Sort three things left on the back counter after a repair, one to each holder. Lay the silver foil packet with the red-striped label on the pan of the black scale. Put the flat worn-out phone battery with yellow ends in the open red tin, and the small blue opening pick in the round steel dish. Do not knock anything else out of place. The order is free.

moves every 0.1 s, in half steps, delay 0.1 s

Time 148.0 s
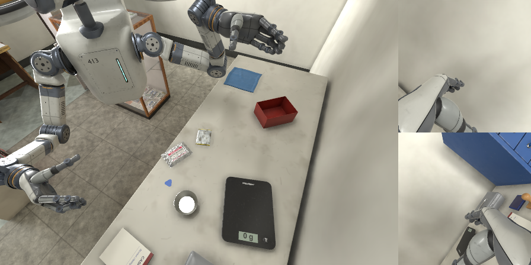C554 R419606292593497536536505407096t515488623i521606624m504606625r487607622l472604602e350641353 L533554350513511402401501487096t515512623i521394624m504394625r487393622l472396602e516612417

hold
R500494500 L500494500
R500484500e500484500 L500484500e500484500
R500474500e502472501 L500474500e498476499
R500478500e500474503 L500476500e498478499
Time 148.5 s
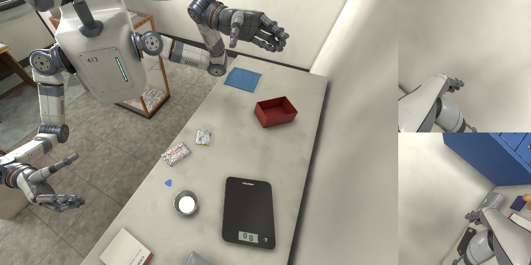C554 R419602292593497536536505407096t515488623i521606624m504606625r487607622l472604602e350638353 L533551350513511402401501487096t515512623i521394624m504394625r487393622l472396602e516608417

R500492500
hold
hold
hold
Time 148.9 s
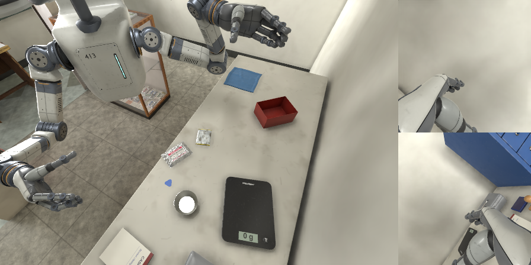C554 R419601292593497536536505407096t515488623i521606624m504606625r487607622l472604602e350637354 L533549349513511402401501487096t515512623i521394624m504394625r487393622l472396602e516607417

hold
Li499500500m500508500r500503501
Li497500500m500530494r500525500l501510505
Li495500500m501552474r501555484l504540505
Li495500500m502549454r502557458l507562483
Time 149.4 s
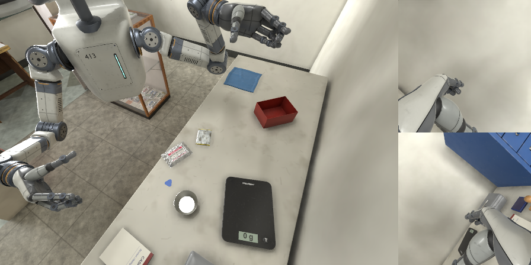C554 R419601292593497536536505407096t515488623i521606624m504606625r487607622l472604602e350637353 L533549349513511402401501487091t515512623i519394624m504417622r487412622l473403606e516607417

Lm502528459r502535448l506550456
Lm501508477r501511468l503521457
Ll500501478
Lr501500498l500499495
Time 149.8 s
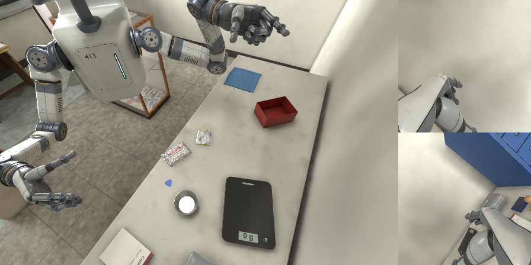C554 R419601292593497536536505407096t515488623i521606624m504606625r487607622l472604602e350637353 L533549350513511402401501487072t515512623i515395624m506456575r490460571l479462565e516607417

Lt500497501i500506502r500500495l500499496
L497510498504500501500t500488501i500517498
L493526492510502500500t500489501i500516498
L487548488520504500500t500489499i500511492
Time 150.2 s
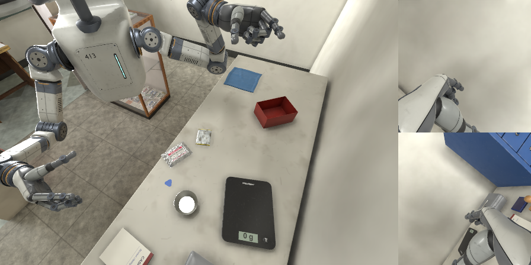C554 R419601292593497536536505407096t515488623i521606624m504606625r487607622l472604602e350637353 L532551349513513402401501487057t515504625i515409625m506456575r490460566l478461560e516607417

L480570483527504500500t500491495
L476584482533504499500t500494496
L475588484537506500500t500495496i500501500
L475590487539506501500t500501501i500500501e495510521
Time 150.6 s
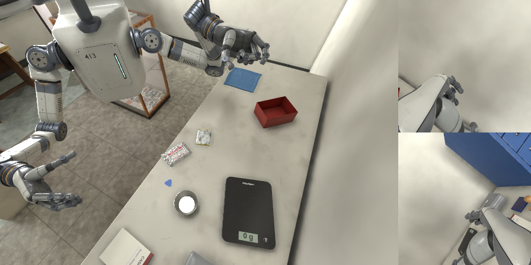C554 R419601292593497536536505407096t515488623i521606624m504606625r487607622l472604602e350637353 L527570346510537408400504491042t515493620i515415618m506456575r490460566l478461560e514612419

L474590491537506500500t498499497i500499500e495506524
L475586497537506500500i500500499
L476586499537506500500t500499497
L476584499537506500500t501500499
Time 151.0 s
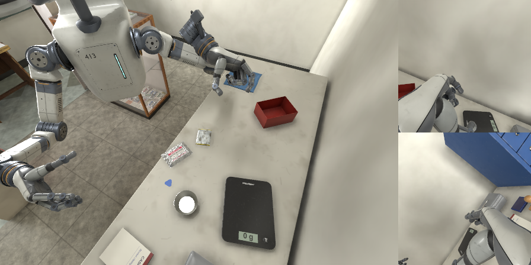C554 R419601292593497536536505407096t515488623i521606624m504606625r487607622l472604602e350637353 L522588345506559419400506496041t514492618i515415618m506456575r490460566l478461560e513614422

L475584504537506500500e506478529
L475580507537506500500e514458535
L476576509537506500500i500500501e518448526
L474576511539506501500e521438518
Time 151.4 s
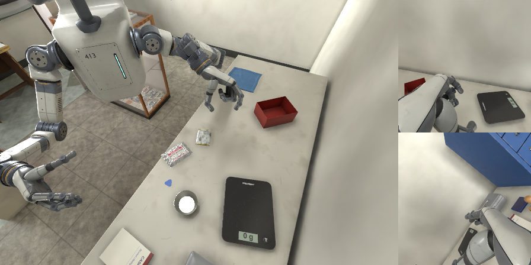C554 R419601292593497536536505407096t515488623i521606624m504606625r487607622l472604602e350637353 L516609347503581441400506503041t515492617i515415618m506456575r490460566l478461560e515607429

L475574514538506503500e520432510
L475570517536506502500e517442497
L477568521537506500500e510472483
L479564525537506500500e502512474
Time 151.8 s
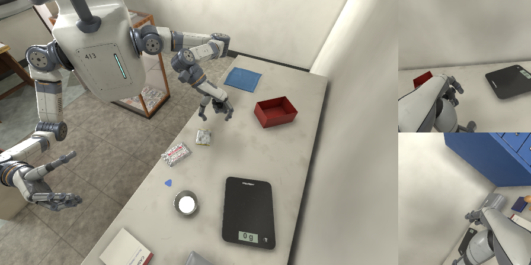C554 R419601292593497536536505407096t515488623i521606624m504606625r487607622l472604602e350637353 L511624352501593463400504508041t515492617i515415618m506456575r490460566l478461560e518597430

L479562525536506502500e496534472
L477560525536506502500e497530470
L478558523533506499500e497518473
L479562522526504499500e497516480
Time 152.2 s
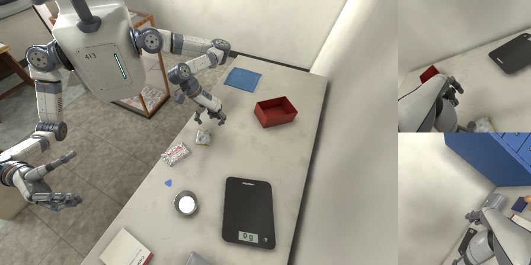C554 R419601292593497536536505407096t515488623i521606624m504606625r487607622l472604602e350637353 L507637358500599489401501513041t515492617i515415618m506456575r490460566l478461560e518601424

L480566517517502500500e494522491
L481570513509500502500
L480568510
R500500500 L484554508
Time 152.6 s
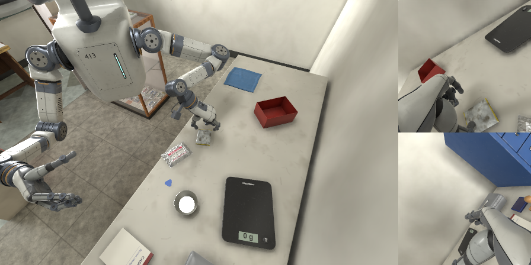C554 R419601292593497536536505407096t515488623i521606624m504606625r487607622l472604602e350637353 L502652362500600500401500514041t515492617i515415618m506456575r490460566l478461560e517606421

L489536504
L494518501
L497506500
hold
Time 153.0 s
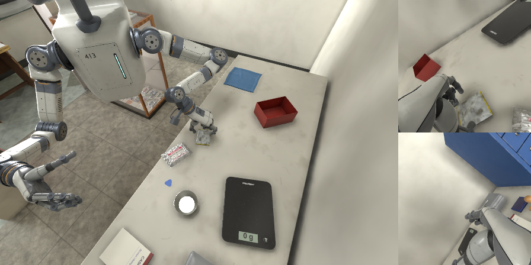C554 R419601292593497536536505407096t515488623i521606624m504606625r487607622l472604602e350637353 L500659363500600500401500514041t515492617i515415618m506456575r490460566l478461560e515610422

hold
L502508501
L502518501
L502530501
L502538501
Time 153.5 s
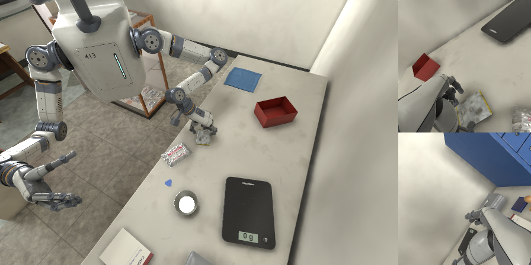C554 R419601292593497536536505407096t515488623i521606624m504606625r487607622l472604602e350637353 L500662363500600500401500514041t515492617i515415618m506456575r490460566l478461560e514611423

L502536501
L502530501
L500520500
L500512500
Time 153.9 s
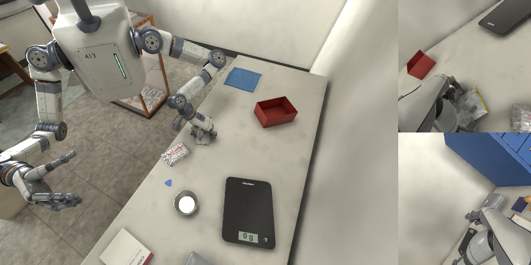C554 R419601292593497536536505407096t515488623i521606624m504606625r487607622l472604602e350637353 L501668364500600500401500514041t515492617i515415618m506456575r490460566l478461560e514612424

Li500499500
hold
L499512502i501499500
hold
Lt501497497i501504493
L500512500t501495493i501505493
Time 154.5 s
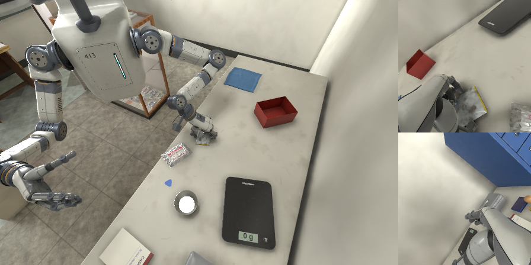C554 R419601292593497536536505407096t515488623i521606624m504606625r487607622l472604602e350637354 L501669364500600499401500514041t515491616i515415617m506456575r490460566l478461560e514613424

Lt501495493i501505493
Lt500499499i500505496
L500502500501500498500t500498502i500504500m500500499
Lt499494502i500507501m500500497r500499498l501500498
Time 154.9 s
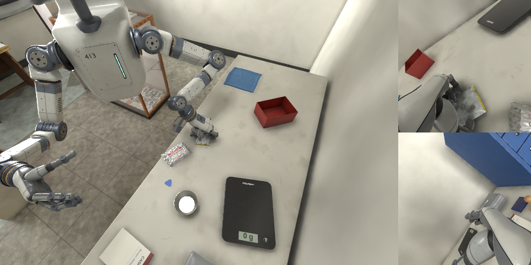C554 R419601292593497536536505407096t515488623i521606624m504606625r487607622l472604602e350637353 L501670364500600500401500514036t515488611i515419609m506456574r490460566l478461560e513613423

L499502502t500493501i501507501r500500497
L499496502t500492499i501509498m500500497l501500497
L499488502t500491498i501510496m500500497r500500497
L500482500t500490498m500500497r500500497l500500498
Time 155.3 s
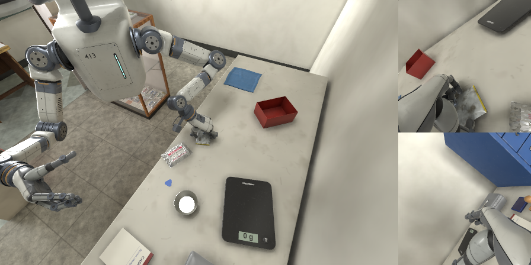C554 R419601292593497536536505407096t515488623i521606624m504606625r487607622l472604602e350637353 L500669364500600500401500514035t515488612i515420611m506456570r490460563l479460556e513613423

L500480500t500489498m500500497r500500497l500500498
L500478500
L500476500i501510498m500500497r500499497l501499498
L500474500
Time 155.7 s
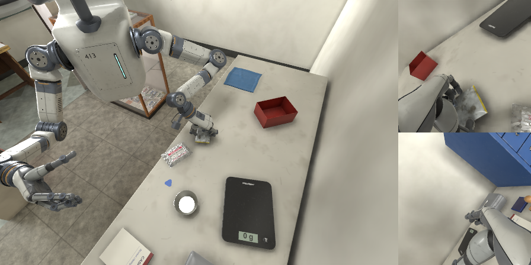C554 R419601292593497536536505407096t515488623i521606624m504606625r487607622l472604602e350637353 L500665364500600500401500514036t515488612i515420610m506456567r490460560l479460555e514612423

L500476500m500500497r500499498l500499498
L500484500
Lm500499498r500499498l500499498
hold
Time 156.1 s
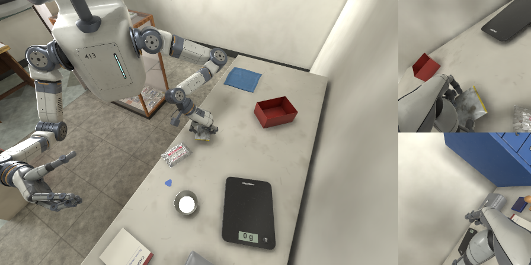C554 R419601292593497536536505407096t515488623i521606624m504606625r487607622l472604602e350637353 L500660364500600500401500514036t515488612i515420610m506456564r490459558l478459552e515610423

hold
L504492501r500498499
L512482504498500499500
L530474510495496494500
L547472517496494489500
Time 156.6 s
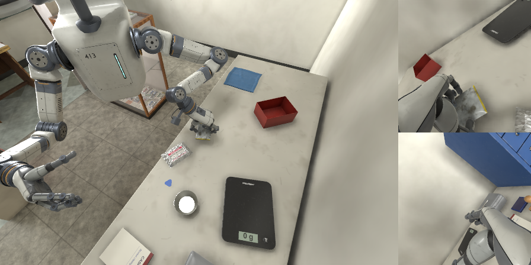C554 R419601292593497536536505407096t515488623i521606624m504606625r487607622l472604602e350637353 L502659364500600500401501514036t515488612i515420610m506455563r490457556l478458551e515608424

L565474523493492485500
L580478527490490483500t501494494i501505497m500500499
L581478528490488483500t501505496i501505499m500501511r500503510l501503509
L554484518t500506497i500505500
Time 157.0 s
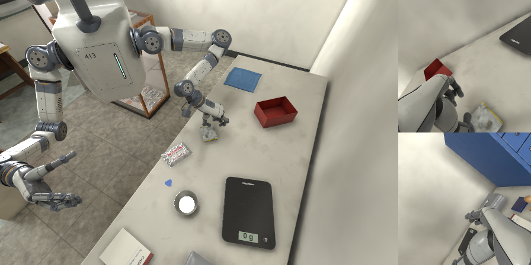C554 R419601292593497536536505407096t515488623i521606624m504606625r487607622l472604602e350637353 L516653369511599495401511508019t516476609i517431607m506455563r490457556l478458551e519592430

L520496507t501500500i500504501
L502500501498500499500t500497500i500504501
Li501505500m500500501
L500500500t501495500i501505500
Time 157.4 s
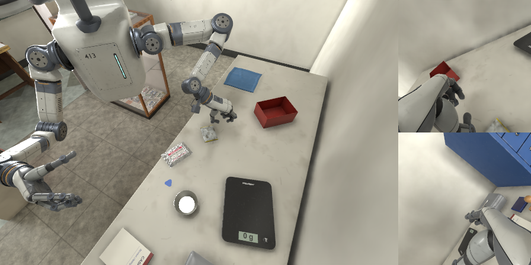C554 R419601292593497536536505407096t515488623i521606624m504606625r487607622l472604602e350637353 L523651371516598492401516504016t517478606i518437608m506456574r490460566l479461560e519582432

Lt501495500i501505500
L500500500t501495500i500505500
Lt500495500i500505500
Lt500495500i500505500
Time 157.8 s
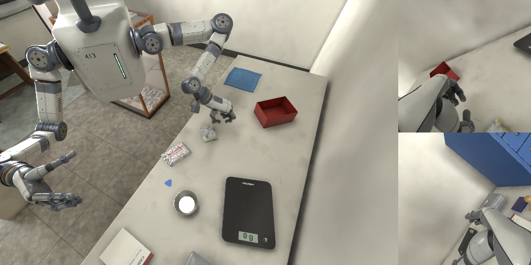C554 R419601292593497536536505407096t515488623i521606624m504606625r487607622l472604602e350637353 L523651371516598492401516504007t517472607i518443608m506456574r490460566l479461560e519582432

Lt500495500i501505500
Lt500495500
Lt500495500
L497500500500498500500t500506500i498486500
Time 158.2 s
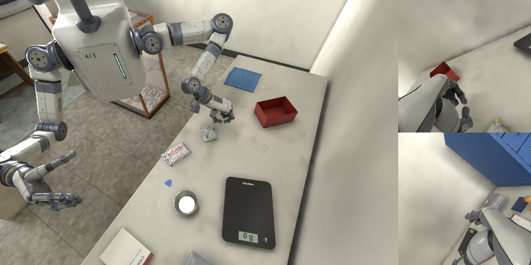C554 R419601292593497536536505407096t515488623i521606624m504606625r487607622l472604602e350637353 L523651371516598492401516504000t517467607i519448608m506456574r490460566l479461560e519582432

L491498498499494502500t499517501i497475499
L481498496498490503500t497520508i496470510
L466498495498484506500t496518510
L459502495501480508500t497511507
